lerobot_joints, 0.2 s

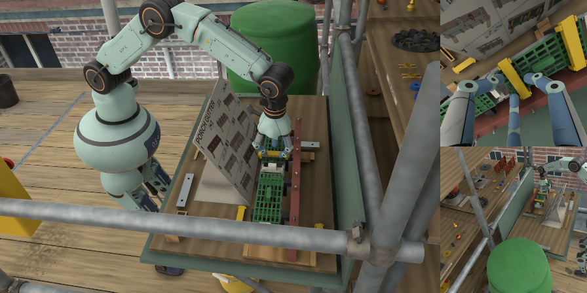R joints 19 43 71 7 64 -49, 570 -179 193, -3 9 -100, 89 45 1, 40, tips 0 -27 147, 25 15 149, -23 15 147. Torso joints 310. Base. Camera 622 -947 879, -21 73 -65, 98 18 -11
{"j1.pos": 19.1, "j2.pos": 43.3, "j3.pos": 71.4, "j4.pos": 6.6, "j5.pos": 64.0, "j6.pos": -49.2, "grip.pos": 28, "thumb_x.pos": 0.0, "thumb_y.pos": -27.5, "thumb_z.pos": 146.8, "index_x.pos": 25.1, "index_y.pos": 14.9, "index_z.pos": 149.3, "middle_x.pos": -22.7, "middle_y.pos": 14.6, "middle_z.pos": 146.5, "t1.pos": 310.4, "forward.pos": 0.0, "left.pos": 0.0, "turn_left.pos": 0.0}

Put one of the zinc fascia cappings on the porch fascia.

{"j1.pos": 17.8, "j2.pos": 39.3, "j3.pos": 74.2, "j4.pos": 5.8, "j5.pos": 64.9, "j6.pos": -40.9, "grip.pos": 53, "thumb_x.pos": 0.0, "thumb_y.pos": -45.6, "thumb_z.pos": 146.6, "index_x.pos": 40.1, "index_y.pos": 22.9, "index_z.pos": 146.3, "middle_x.pos": -38.7, "middle_y.pos": 22.6, "middle_z.pos": 146.5, "t1.pos": 310.5, "forward.pos": 0.0, "left.pos": 0.2, "turn_left.pos": 0.0}
